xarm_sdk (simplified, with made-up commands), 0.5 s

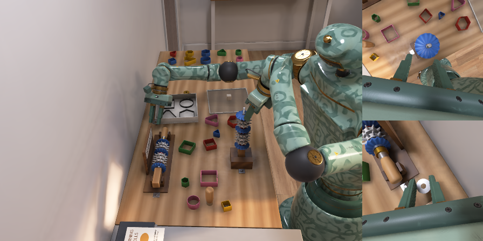R 733 -344 56, 32 44 -84, 81 -58 1, 27. L 430 -25 254, 19 -29 -94, -83 -55 1, 43. Base. Camera 818 816 937, -13 -78 -61, -97 22 -6
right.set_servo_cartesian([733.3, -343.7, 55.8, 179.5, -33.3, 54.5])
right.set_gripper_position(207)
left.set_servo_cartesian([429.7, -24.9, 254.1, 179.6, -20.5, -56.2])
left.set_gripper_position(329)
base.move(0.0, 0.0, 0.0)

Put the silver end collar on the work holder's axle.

right.set_servo_cartesian([658.4, -302.5, 144.1, 179.8, -29.4, 52.1])
right.set_gripper_position(0)
left.set_servo_cartesian([444.6, 95.3, 274.8, 179.5, -30.5, -41.7])
